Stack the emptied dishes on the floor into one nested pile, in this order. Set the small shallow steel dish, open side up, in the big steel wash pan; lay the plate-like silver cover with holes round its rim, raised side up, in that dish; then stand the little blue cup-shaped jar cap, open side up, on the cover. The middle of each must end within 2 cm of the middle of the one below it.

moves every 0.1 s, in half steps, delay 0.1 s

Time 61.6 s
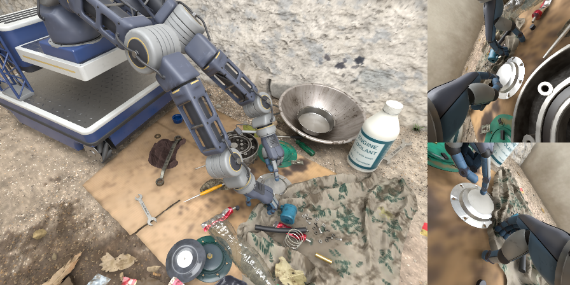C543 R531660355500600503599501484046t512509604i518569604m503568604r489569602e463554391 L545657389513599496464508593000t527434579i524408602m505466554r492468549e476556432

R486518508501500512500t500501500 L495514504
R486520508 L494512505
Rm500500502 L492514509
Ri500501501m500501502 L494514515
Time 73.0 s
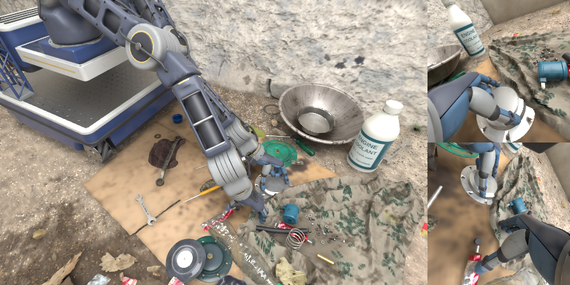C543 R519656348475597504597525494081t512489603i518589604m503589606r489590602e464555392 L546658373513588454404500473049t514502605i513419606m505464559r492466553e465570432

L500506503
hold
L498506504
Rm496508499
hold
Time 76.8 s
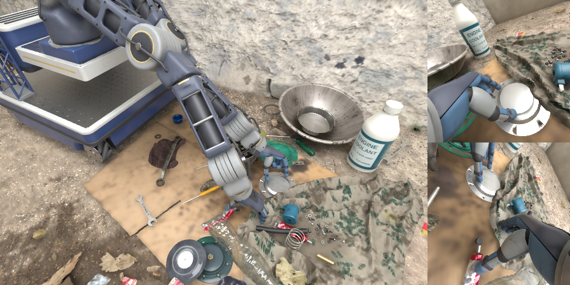C543 R519656348475597504597525494081t512489603i518589604m503590606r490590602e464555392 L548657380513588455404500473034t513493605i513429607m505464558r492466552e464564428

Lt500502500i500497500r499500500
Lm500500501
Rm496508499 Lr500500501
Lt500499500i500501500
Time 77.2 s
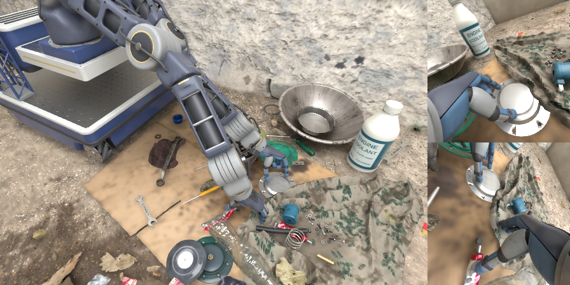C543 R519656348475597504597525494081t512489603i518589604m503590605r490590602e464555392 L548657380513588455404500473036t513494605i513427607m505464558r491466552e464564428

Lt500507497i500494496m500500504r501501504
Rr499500500 Lt500501492i500502487
Lt500495488i500505488
Lt501487497i501509500m500500499r500499499
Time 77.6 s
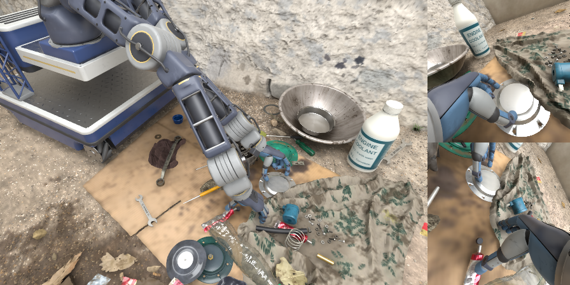C543 R519657348475597504597525494081t512489603i518589604m503590605r489590602e464555392 L548657380513588455404500473037t513495600i513428599m505464562r492467555e464564428

Rm497508499 Lt500502498i500499497m500500501r500499500
Lt500502498i500498498m500500501
Rr500500501 Lt500495497i501506496m500500499r500500499
Lt500502497i500499496m500499500r500501500
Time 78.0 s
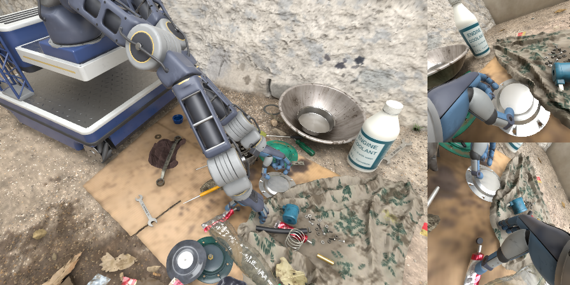C543 R519657348475597505597525494081t512489603i518589604m503590605r489590602e464555392 L548657380513588455404500473032t513491596i513431595m505464563r492466555e464564428

Lt500501500i500500499
Lt500494500i500506498m500500498r500500499
Rr500499500 Lt499500498i499499500m500501500r500500501
L501494494500502500500t500502498i500496500
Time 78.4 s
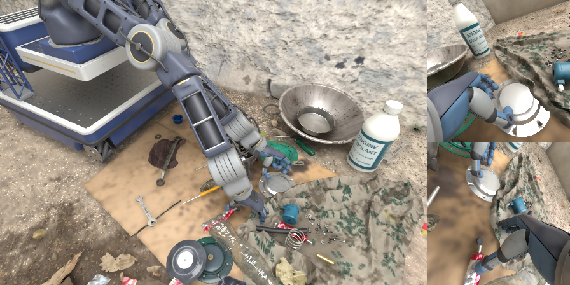C543 R519657348475597504597525494081t512489603i518589604m503590605r489591603e464555392 L548657380513588455404500473025t513487595i513436593m505463561r492466554e464564428

L501490484503504500500t500508503i499491505m500500501
Rr500499499 L501488474503506500500t500510507i500493507
Rm497507500 L500492470503506500500t500509507i500493507
L500496477503506500500i500495504
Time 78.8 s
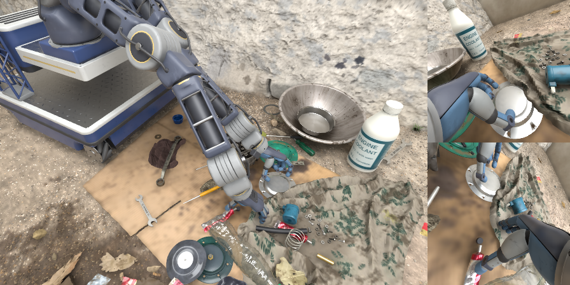C543 R519657348475597504597525494081t512489603i518589604m503590605r489590602e464555392 L548655376511589455403500476039t513496599i512426599m505464562r492467556e465564428

Rr501499500 L502498489500504500500
hold
Rr500499501
hold
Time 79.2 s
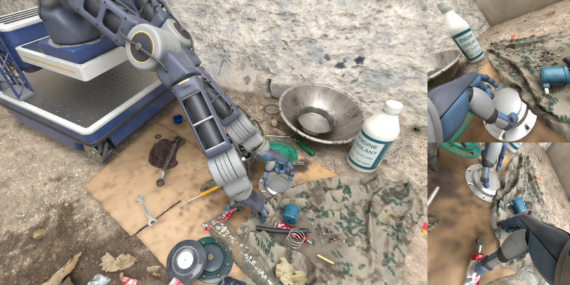C543 R519657348475597504597525494081t512489603i518589604m503590605r490590602e464555392 L549655374510589456402500478045t513500601i512422602m505463562r492467556e467565431

L500502500
L502512499
L502516499
L500514500
L498508501
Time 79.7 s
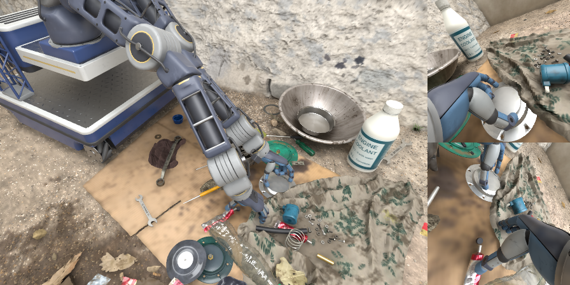C543 R519657348475597504597525494081t512489603i518589604m503590605r490590602e464555392 L549657373510589456403500478045t513500601i512422602m505463562r492467556e469569434

L498504501t498500500
hold
hold
L500504503t499497498
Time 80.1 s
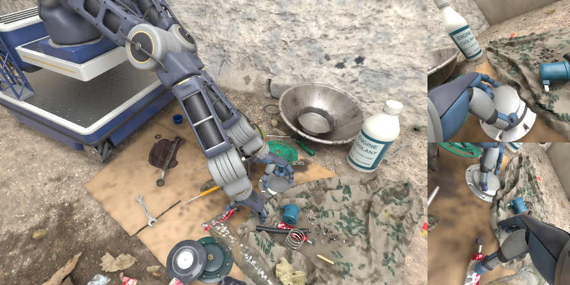C543 R519657348475597504597525494081t512489603i518589604m503590605r490590602e464555392 L549658373510589455402500478045t513500601i512421602m505463562r492467556e470570435

L498506504t500494494
Rm497507501 L498506504
L498506504t499494501i500507501r500500499
Lt499495504i500512501m500500499r500500498
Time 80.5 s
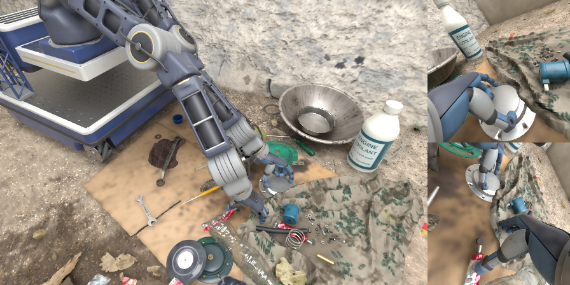C543 R519657348475597504597525494081t512489603i518589604m503590605r490590602e464555392 L549659373510589455402500478044t514497597i513418601m505463562r492467556e470571436

Lt499493503i500515499m500500498
Rm497507499 L498506504t498492499m500500497r500500498
Lt498493499i500509499
Rr499500500
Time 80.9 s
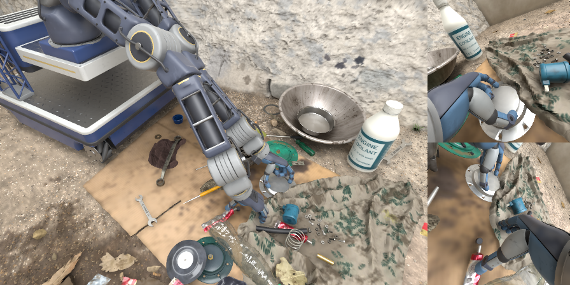C543 R519656348475597504597525494081t512489603i518589604m503589606r490590602e464555392 L549658373510589455402500478040t515496600i513424601m505463560r492466554e471571436

Rm497507499 Lt498493499i500510500m500500499r500499498
Lt497492498i500512499m500500499
L498506504
L498504504t497490498i500514499m500500499
L498502504
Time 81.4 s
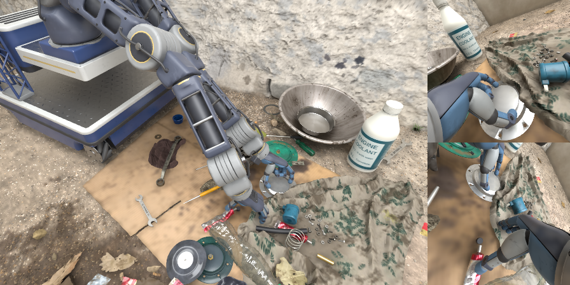C543 R519657348475597504597525494081t512489603i518589604m503590605r489590602e463555392 L549658373510589455402500478040t515495600i513422600m505463558r492466551e471571436

L498500504t498489498i501517499m500500499r499500499
Rr500500501 L500498503t498488498i501518499m500500499
Lt498487498i501519498
L501496502t498485498i501520498m500500499r500499499
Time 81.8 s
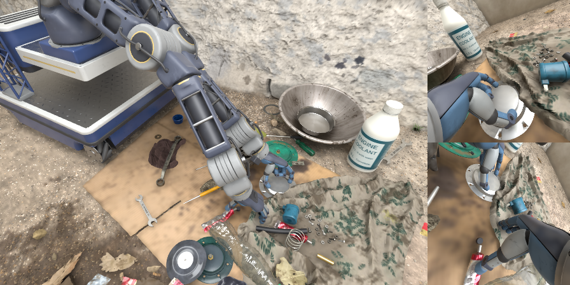C543 R519657348475597504597525494081t512489603i518589604m503590605r489590602e464555392 L549658373510589455402500478040t515495600i513422600m505463557r491465551e470570435

hold
Lt499483497i502521497m500500499
Rr500499499 Lt499482497i502522497r500500499
hold
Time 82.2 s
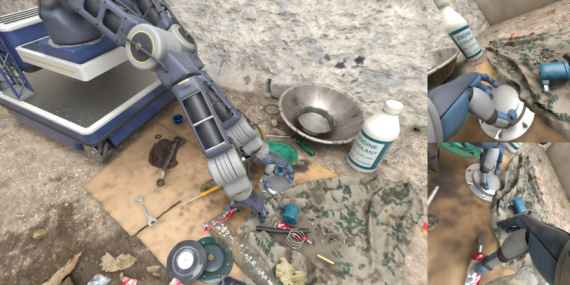C543 R519657348475597504597525494081t512489603i518589604m503590605r489590603e464555392 L549658373510589456402500478040t514495600i513423600m505463556r491465550e470570435

Rm497506500 Lt499480496i501524497m500499499r500500499
Lt499479495i501525496m500499498
Lt500478495i502526496r500500499
L501498504i502528495
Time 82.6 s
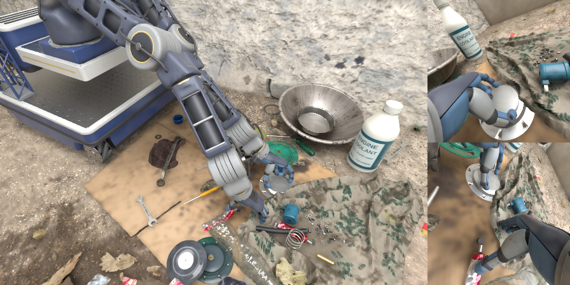C543 R519657348475597504597525494081t512489603i518589604m503590605r489590602e464555392 L549658373510589456402500478040t514495601i513422600m505463555r491465549e470570435

L502498509t499477494i503529495
L502498509
L503498510t498475493i503530494m500500499r500499499
L503496510
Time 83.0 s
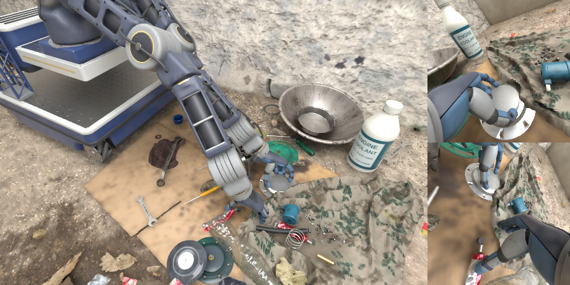C543 R519657348475597504597525494081t512489603i518589604m503590605r490590602e464555392 L549658374510589455402500478039t516494601i514422601m506462554r491465548e469569434

Rr500500501 L501496512
L502498513
L504498512
Rr500499500
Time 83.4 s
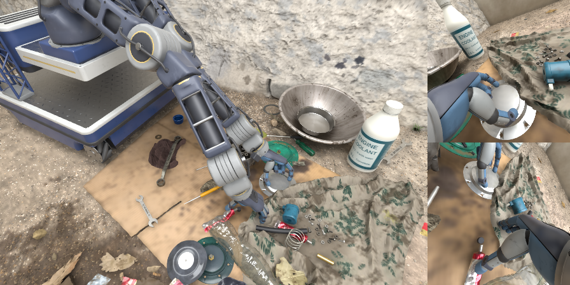C543 R519657348475597504597525494081t512489603i518589604m503590605r490591602e464555392 L549658376510589455402500478039t517495601i515423601m506462553r491464547e468567432

Rm497505501
hold
hold
L506498508t496471490i501533492
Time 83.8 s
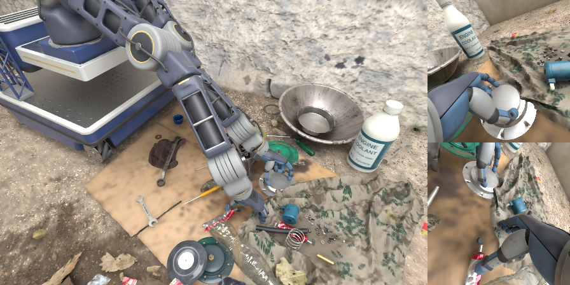C543 R519656348475597504597525494081t512489603i518589604m503590605r490590602e464555392 L549658376510589455402500478039t517495602i515423601m506462553r491464547e468567432

L508498511t497469489i502535491
L510498513t496468489i502536490
L508500514
Rm497505500 L508500514
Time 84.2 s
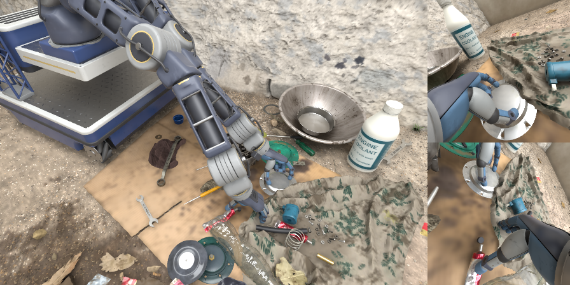C543 R519656348475597504597525494081t512489603i518589604m503590606r490590602e464555392 L549658377510589455402500478039t518495602i514424601m506462553r491464547e468567432

Rr499499500 L509500516t496466488
hold
hold
Rm497504500
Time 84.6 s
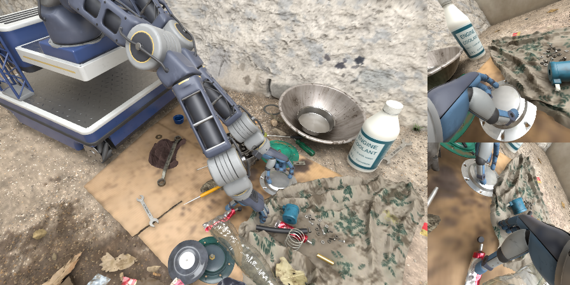C543 R519656348475597504597525494081t512489603i518589604m503591605r490590602e464555392 L550658378510589455402500478040t517495602i513424601m506462553r491464547e468566432

hold
hold
hold
Rm497503500 L506496508t495467488
L504494509
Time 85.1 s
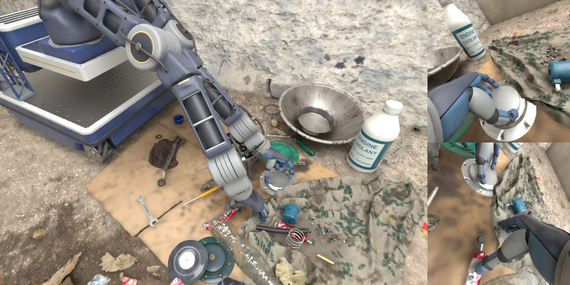C543 R519657348475597504597525494081t512489603i518589604m503591605r490590602e464555392 L550658378509589455402499478040t516495602i513424601m506462553r491464547e469566432

Rr499499501 L506492511
Rm497502501 L506490511
L507490512
Rm497502502 L508492514
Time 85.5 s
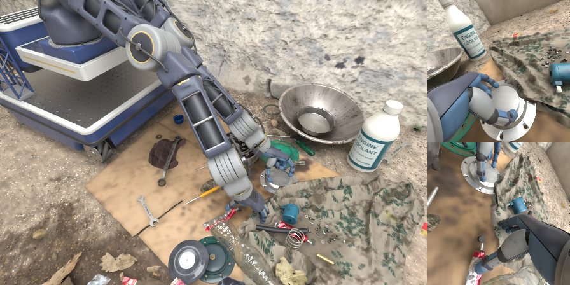C543 R519657348475597505597525494081t512489603i518589604m503591604r489590602e463555392 L551656378510589455402499478039t514495602i513424601m506462553r491464547e468564430

L510494517
Rm497501502 L508494517
L508494517
L508494514
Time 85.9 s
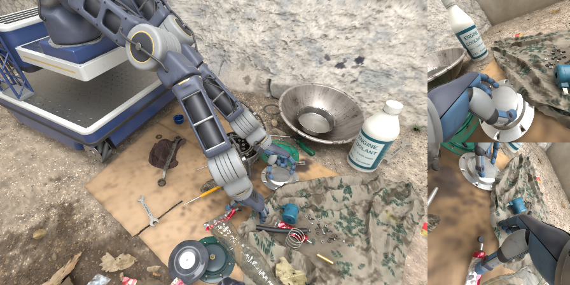C543 R519657348475597504597525494081t512489603i518589604m503591605r489590603e464555392 L552656381510589455402500478038t513494602i513424601m506462553r491464547e468562430

hold
hold
Rm497501501r500500499 L503498508
hold
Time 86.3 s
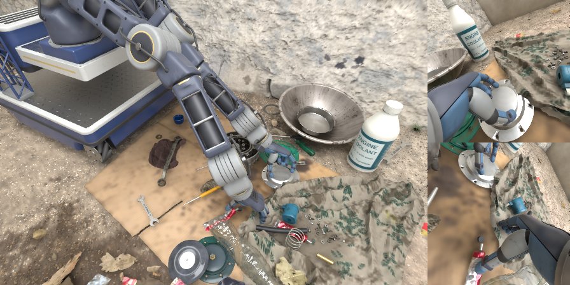C543 R519657348475597504597525494081t512489603i518589604m503590605r489590603e464555392 L552655382510589455402500478038t512494603i513424601m506462553r491464547e469561429

hold
hold
Rm497500501 L503496508
L504494512
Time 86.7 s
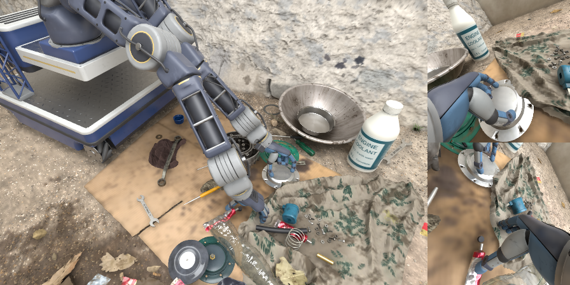C543 R519657348475597504597525494081t512489603i518589604m503591605r489590602e464555392 L552655382510589455402500478038t512494602i513424601m506462553r491464547e469561429

Rm497500502r500500501 L506492515t501469487
L506490515
L506490518
L505490516
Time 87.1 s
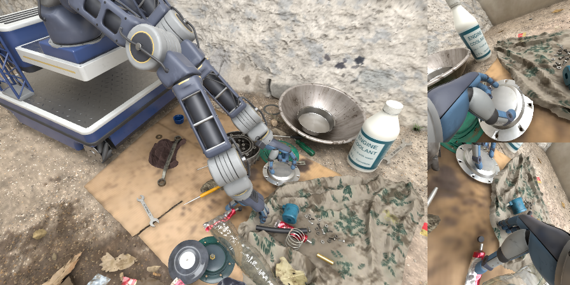C543 R519656348475597504597525494081t512489603i518589604m503590605r490590602e464555392 L553654385510589456402500478038t512493602i513423601m506462553r491464547e469559428

R484516505m497500501 L506492518
L506492518
Rm497500501 L504492509
L501494502t501471488i504539490
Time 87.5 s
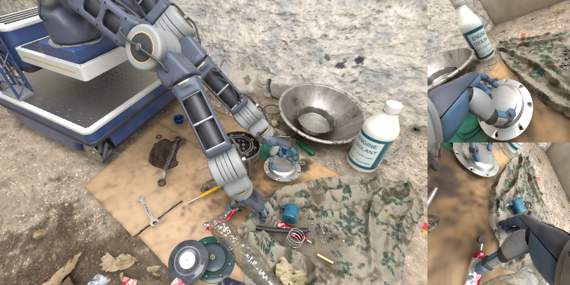C543 R519657348475597505597525494081t512489603i518589604m503590605r490590603e463555392 L554653388510589456403500478037t512492602i512421601m506462553r491464547e470556428

hold
Rm497499502
Li507540489
L500498500
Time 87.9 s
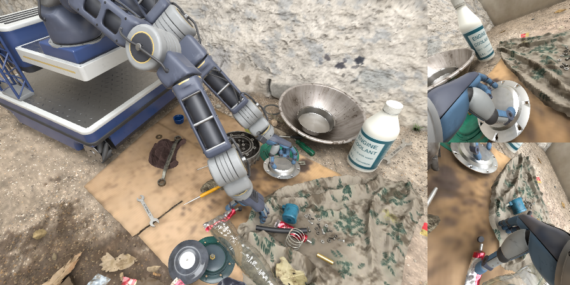C543 R519657348475597505597525494081t512489603i518589604m503590605r490590603e463555392 L555653388510589456403500478030t514487600i511428601m506462553r491464547e470556428

Lt500516499i499485499m500501509r500503508
Lt498523500i496473501
Rm497499501 Lt499521500i496476499
Lt500510498
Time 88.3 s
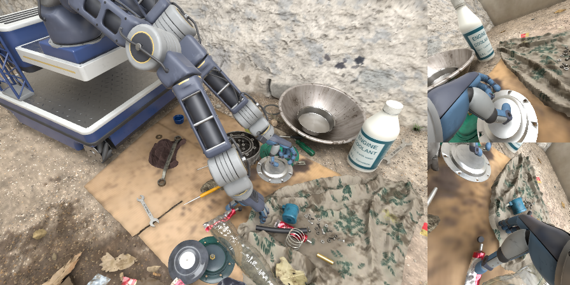C543 R519656348475597504597525494081t512489603i518589604m503590605r490590603e463555392 L555653388510589456403500478024t512486594i514435595m506464561r491467554e470556428

Lt500504499
R500498500500500500500
hold
hold
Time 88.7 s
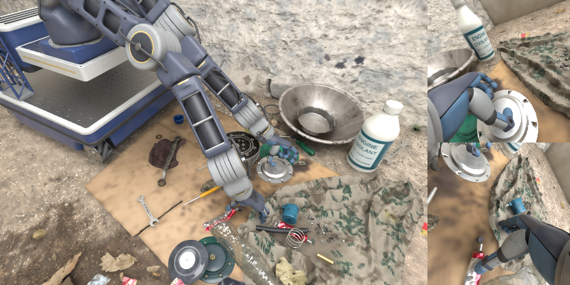C543 R520656347477597504597524494081t512489603i518589604m501589606r490590603e464555392 L555653389510589456403500478033t512492593i513430592m506463562r491467555e470556428

Rm501500500
hold
Rm502500500
hold
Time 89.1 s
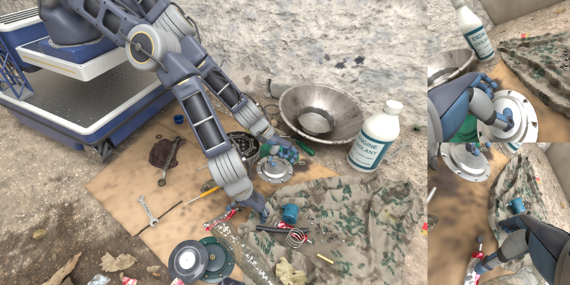C543 R519656347476597504597525494081t512489603i518589604m502590606r490590603e463555392 L555653388510589456403500478033t512492592i513430592m506463562r491467555e470555427

Rm502499500
Rr500500499 Le508496504
Rm502499499
Le510494503
hold
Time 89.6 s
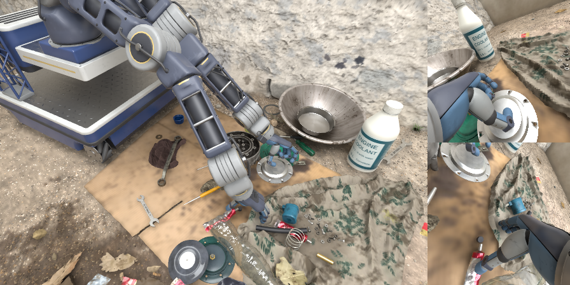C543 R519656348475597504597525494081t512489603i518589604m503589605r490590602e463555392 L555653389510589456403500478033t512492592i513430592m506463562r491467555e471555428

Le511494504
hold
Rm500500501 Le512494506
Rr500500501 Le515492506
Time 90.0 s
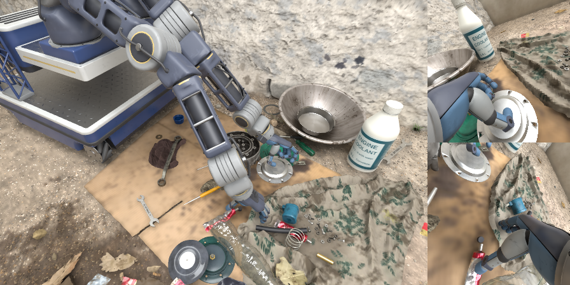C543 R519657348475597505597525494081t512489603i518589604m504589605r490590602e463555392 L555653389510589456403500478033t512492592i513430592m506463562r491467555e473553428

Rm499500501 Le518490507
Le519490508
Le521490512
Rm499501500 Le526488515
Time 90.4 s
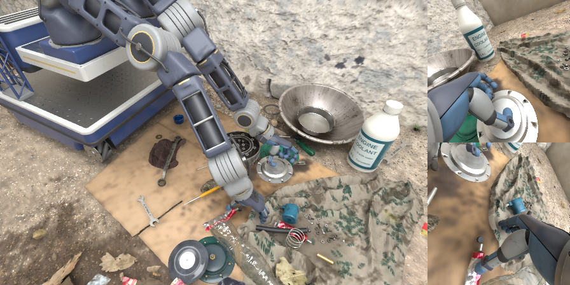C543 R519656348475597504597525494081t512489603i518589604m504589606r490590602e464555392 L554653388510589456403500478033t512492592i513430592m506463562r491467555e476551430

Le532488519
Le535488523
L496498501502498499500t501504504i500493508e527490520
L482496506504492495500t501507508i500492509
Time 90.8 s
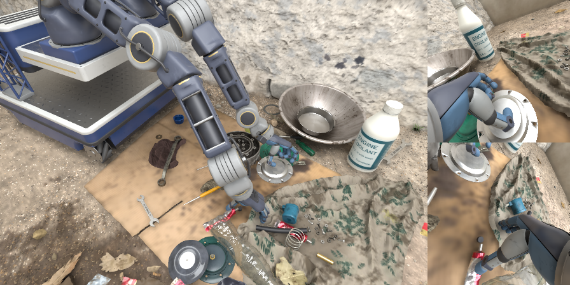C543 R519656348475597504597525494081t512489603i518589604m504589606r490590602e464555392 L554653388510589456403500478033t512492592i513430592m506463562r491467555e483548433

Rm499501499 L471498512506486491500t500506507i500494507
L467500512507484490500
L474502512507486490500t500502502
L488506507
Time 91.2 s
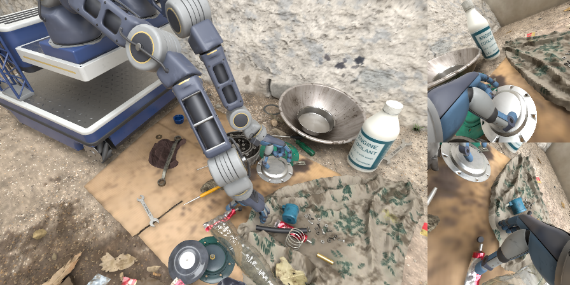C543 R519657348475597505597525494081t512489603i518589604m503590605r490590602e464555392 L550653390519590460405506469044t513498600i513421602m506463562r491467555e480546431

L497512502502498499500
L501512502
Rm500501501r500499499 L501512502
L501512502
